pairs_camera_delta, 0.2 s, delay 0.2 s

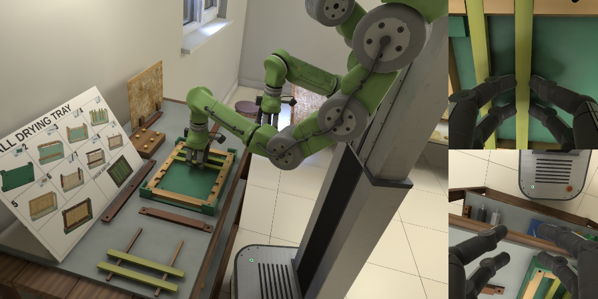R 151 -69 1088, -10 82 56, 6 57 -82, 33, tips 18 -25 147, 18 24 147, -18 24 147, -18 -24 147. L -93 47 1033, -8 78 62, -27 59 -77, 10, tips 18 12 146, 18 -14 146, -18 -13 146, -18 12 146. Base. Camera 665, 10 -82 -56

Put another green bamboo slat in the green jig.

R: position x=+0 y=+0 z=+0 grip=-1 thumb thumb_x=+0 thumb_y=+0 thumb_z=-1 index index_x=+0 index_y=+0 index_z=+0 middle middle_x=+0 middle_y=+0 middle_z=+0 ring ring_x=+0 ring_y=+0 ring_z=+0 | L: position x=+0 y=+1 z=+3 rotation rx=-4.7 ry=-1.1 rz=+0.8 grip=-10 thumb thumb_x=+0 thumb_y=-10 thumb_z=-4 index index_x=+0 index_y=+16 index_z=-7 middle middle_x=+0 middle_y=+17 middle_z=-7 ring ring_x=+0 ring_y=-16 ring_z=-7
